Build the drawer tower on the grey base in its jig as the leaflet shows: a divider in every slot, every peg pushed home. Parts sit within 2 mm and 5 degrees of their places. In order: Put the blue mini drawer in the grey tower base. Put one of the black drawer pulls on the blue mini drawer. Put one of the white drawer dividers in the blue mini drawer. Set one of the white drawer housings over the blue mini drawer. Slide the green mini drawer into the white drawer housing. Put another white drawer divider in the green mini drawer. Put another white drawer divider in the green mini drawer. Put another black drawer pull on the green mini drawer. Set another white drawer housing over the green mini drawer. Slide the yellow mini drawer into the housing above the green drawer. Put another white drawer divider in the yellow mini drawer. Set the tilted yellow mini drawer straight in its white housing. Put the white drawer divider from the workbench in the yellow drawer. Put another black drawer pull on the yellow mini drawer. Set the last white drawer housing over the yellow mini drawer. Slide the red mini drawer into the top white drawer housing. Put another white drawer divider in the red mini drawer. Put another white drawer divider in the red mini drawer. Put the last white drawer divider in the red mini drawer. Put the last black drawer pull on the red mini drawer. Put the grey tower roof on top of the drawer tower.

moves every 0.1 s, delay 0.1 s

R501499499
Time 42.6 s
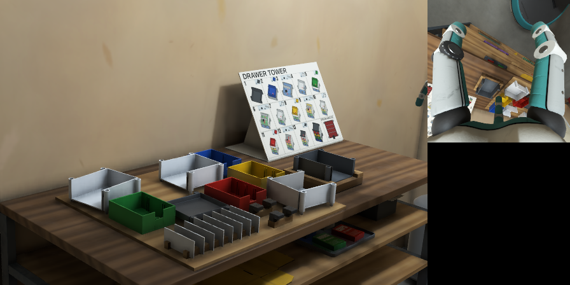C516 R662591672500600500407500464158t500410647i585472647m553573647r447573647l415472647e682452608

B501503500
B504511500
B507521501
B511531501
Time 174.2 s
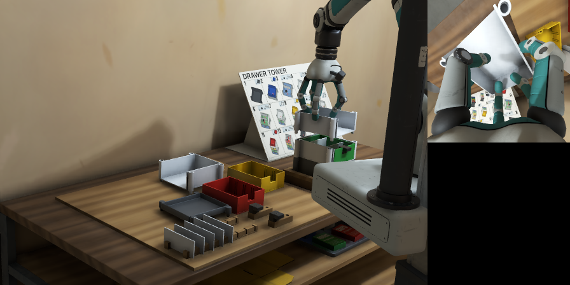C516 R582608710500600499424500565052t500463646i560483647m519526646r481527646l440483647e603506616

R508510517501506500500
R503510507
R501505502
hold
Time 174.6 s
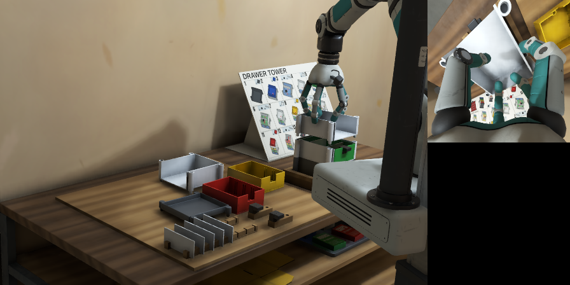C516 R585613716500600500429500571052t500463646i560483647m519526646r481527646l440483647e603512623

hold
hold
hold
R500500498
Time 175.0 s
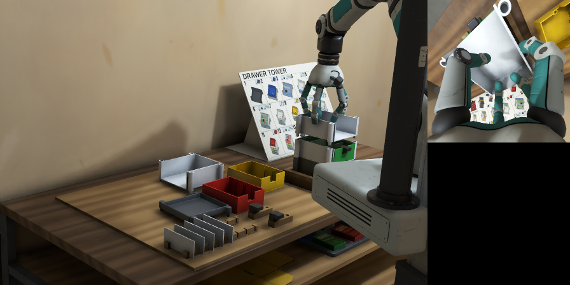C516 R585613717500600500429500571052t500463646i560483647m519526646r481527646l440483647e603512623

R501502497501500499500
R501503497
R501504498
R501504499
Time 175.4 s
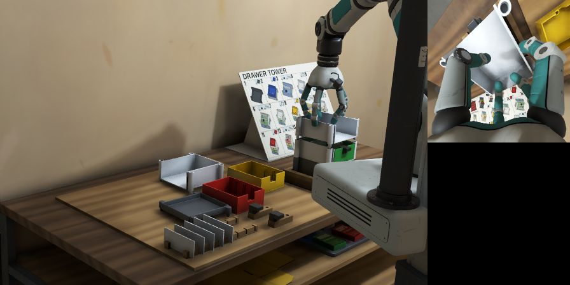C516 R585614716501600501429500571052t500463646i560483647m519526646r481527646l440483647e603512623

R501504499
R501505499
R501505499
R501504499
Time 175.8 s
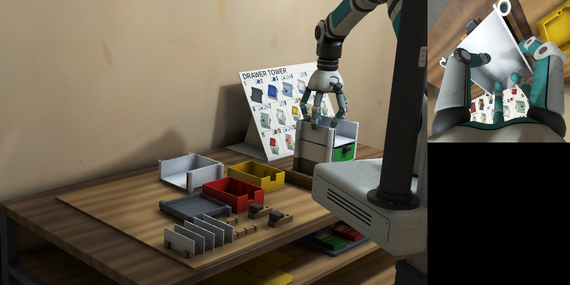C516 R585617716501600501429500570052t500463646i560483647m519526646r481527646l440483647e603512624

R501503499
hold
hold
Rt500508500i511497500m495494501r505494501l489496500
Ri515495498l484495498
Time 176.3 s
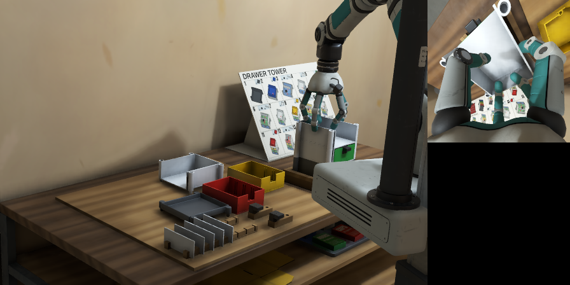C516 R585618716501600501429500570052t500463646i560483647m519526646r481527646l439483647e603513624

Ri517494497m495494501r505494501l482494497
Ri511496498m495494500r504494500l488496498
R501499499i504497500m495494500r504493500l496497500
Ri500498501m496493500r504493500l501499501
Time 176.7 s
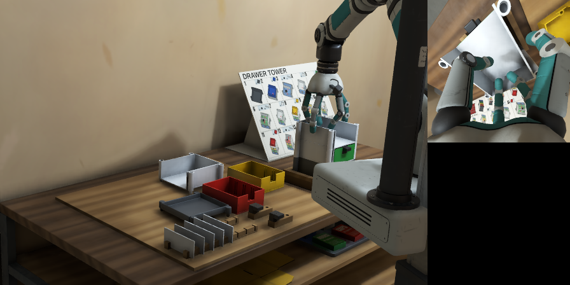C516 R585618716501600501429500571035t500471646i576477645m514520648r486520648l422477645e603513624

Ri499499502m496493500r505494500l503499501
Ri499500501m495493499r506493499
Rm494492497r506492497
Rm494492496r506491496
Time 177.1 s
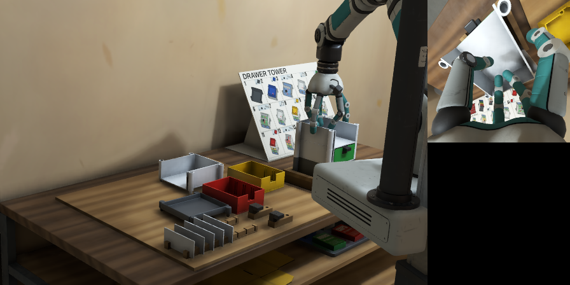C516 R585618716501600501429500571023t500471646i577475646m509512648r491512648l423475646e603513624

hold
hold
R501489499
R499478498500501500500
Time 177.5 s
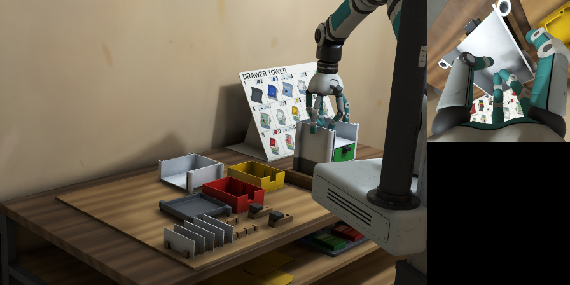C516 R585618716501600501429500571013t500471646i576476646m506505645r494505645l423475646e603513624

R494469494500506500500
R487467487500513500500
R478478478500517500500
R469493471500518500500
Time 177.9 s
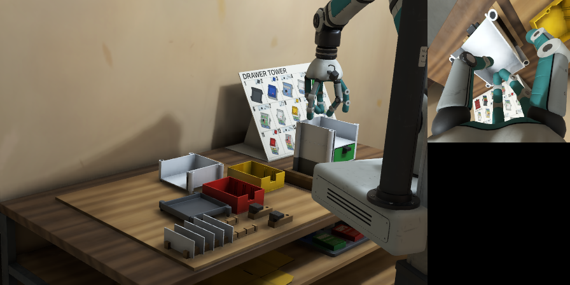C516 R582606713501600501437500577013t500471646i576476646m506504645r494504645l423475646e602508619

R464504470500518500500
R463509473500518501500
R463517480499518501500
R464523488499518501500
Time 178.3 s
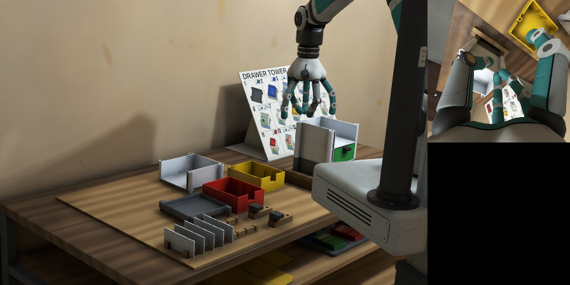C516 R567607701501600501461499592013t500471646i576476646m506504645r494504645l423475646e597504612

R465529495500519501500
R467532500500519501500
R469534503500518501500
R472534504500517501500
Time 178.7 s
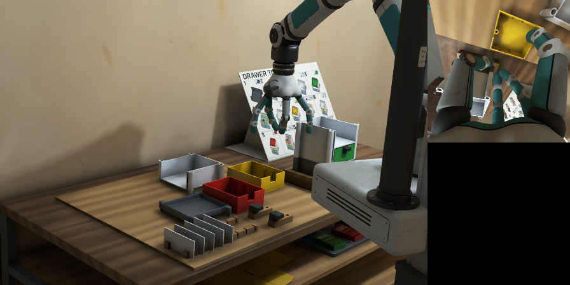C516 R550620698501600500489500599013t500471646i576476646m506504645r494504645l423475646e589510616

R478532504500514501500
R484529503501511501500
R492521502501506500500
R498514500
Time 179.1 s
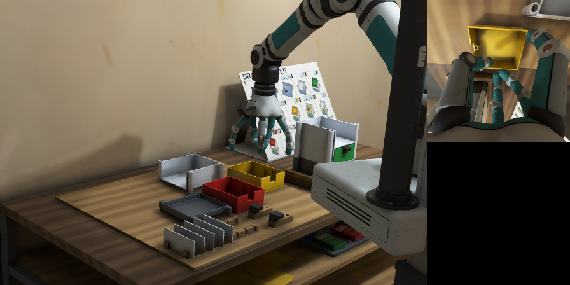C516 R540635700500600500511500599013t500471646i576476646m506504645r494504645l423475646e582519623

R500507499
hold
hold
hold
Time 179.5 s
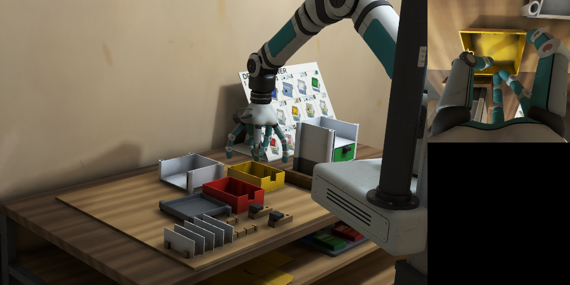C516 R539639700501600500512500599013t500471646i576476646m506504645r494504645l423475646e580522624

hold
hold
R502498500
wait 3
Ri484505502l516505502
hold
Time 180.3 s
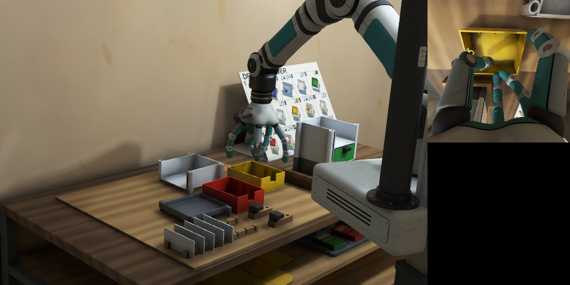C516 R539639700501600500512500599013t500471646i576476646m506504645r494504645l423475646e581522624

Ri486504501l514505501
Ri490503499l510503499
Ri493502499l507503499
hold
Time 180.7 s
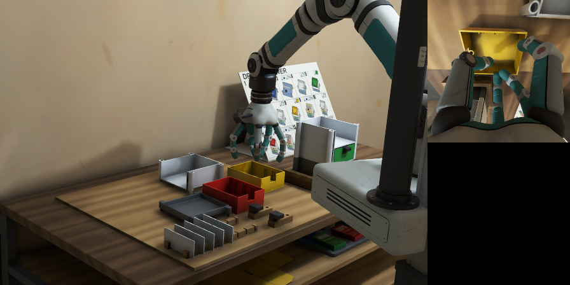C516 R539639700501600500512500599013t500471646i559481648m506504645r494504645l441481648e581522624

hold
hold
hold
R501505500
R501511500
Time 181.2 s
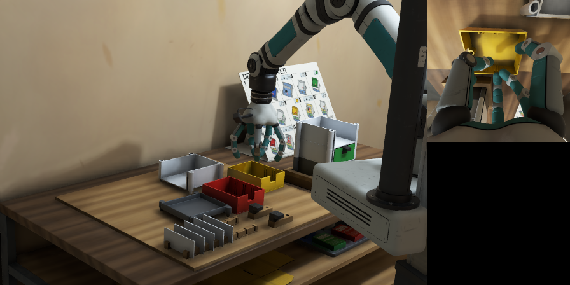C516 R539639700501600500512500599013t500471646i555482647m506504645r494504645l445483647e581522624

R501517499
R501520499500500501500
R501516499
R501509499
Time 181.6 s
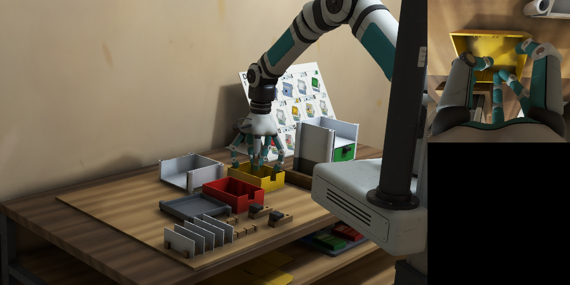C516 R539647700500600500512500599013t500471646i555482647m506504645r494504645l445483647e579525626

R501503499
hold
R501499500
hold
Ri513496500l487495500
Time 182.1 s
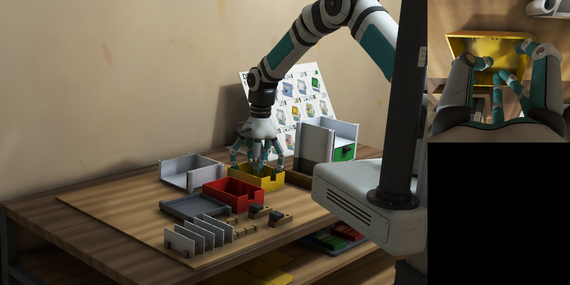C516 R539649700500600500512500599013t500471646i555482647m506504645r494504645l445483647e579527627

Ri515495499l485495499
Ri514495499l486495499
Ri513496499l488496499
Ri517496497l484496497
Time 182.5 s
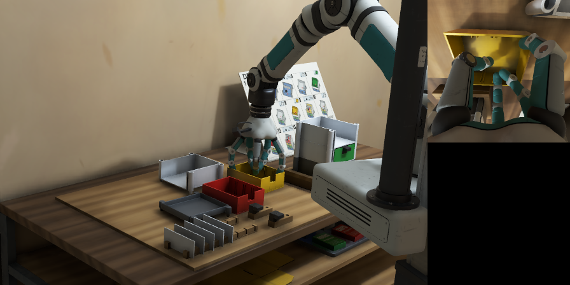C516 R539649700500600500512500599013t500471646i564478647m506504645r494504645l436478647e579527627

Ri520497496l480496496
Ri521499495l479498495
Ri521501495l479500495
Ri522502495l478501495
Ri522503495l478502495
hold
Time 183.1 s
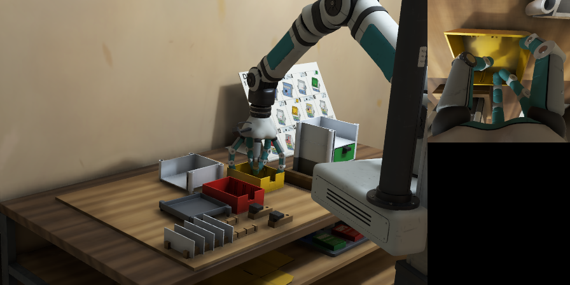C516 R539648700500600500512500599013t500471646i565479648m506504645r494504645l436479648e579527627

hold
R501490499
R501479499
R501465500
